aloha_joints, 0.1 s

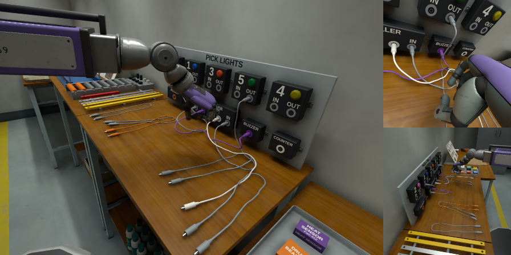R joints 24 88 32 -3 -49 21, 633 -249 127, 11 12 -99, 76 -65 1, 6, tips 18 30 104, 18 66 105, 6 36 87, -9 31 78, -18 32 70. Torso joints 693. Base. Camera 232 -633 390, 61 65 -46, 75 -66 6
[0.426, 1.530, 0.032, -0.061, -0.859, 0.359, 0.07, 0.018, 0.030, 0.104, 0.018, 0.066, 0.105, 0.006, 0.036, 0.087, -0.009, 0.031, 0.078, -0.018, 0.032, 0.070, 0.693, 0.000, 0.000, 0.000]

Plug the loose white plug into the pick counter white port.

[0.523, 1.518, 0.044, 0.162, -0.916, -0.121, 0.07, 0.018, 0.030, 0.104, 0.018, 0.066, 0.105, 0.006, 0.037, 0.087, -0.008, 0.031, 0.078, -0.018, 0.033, 0.071, 0.693, 0.000, 0.000, 0.000]
